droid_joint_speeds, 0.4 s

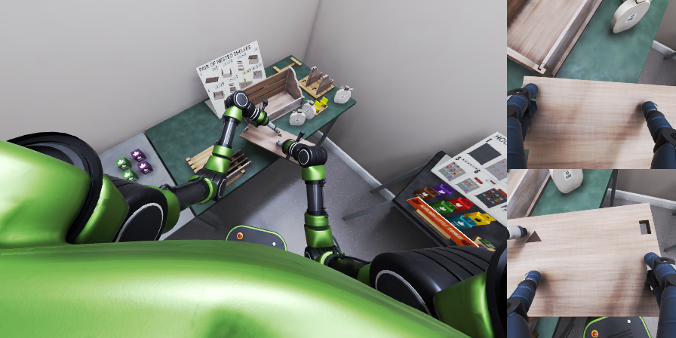R joints -17 -3 119 22 -69 114, 543 -73 173, 51 -9 -86, -28 -96 -6, 126, tips 0 -72 145, 12 71 146, -12 74 145. L joints -3 22 87 50 -94 75, 660 76 167, 40 -22 -89, -34 -94 8, 126, tips 0 72 146, 12 -72 146, -12 -74 146. Torso joints 678. Base. Camera 93 13 861, 41 9 -91, 21 -98 0

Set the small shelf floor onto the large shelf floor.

[-0.56, 0.13, -0.47, -0.76, 0.47, 0.91, 0.00, 0.000, 0.000, 0.000, 0.000, 0.000, 0.000, 0.000, -0.006, 0.004, 0.25, 0.21, -0.66, 0.02, -0.16, -0.73, 0.00, 0.000, 0.000, 0.000, 0.000, 0.003, 0.002, 0.000, 0.006, 0.004, 0.000, 0.000, 0.000, 0.000]
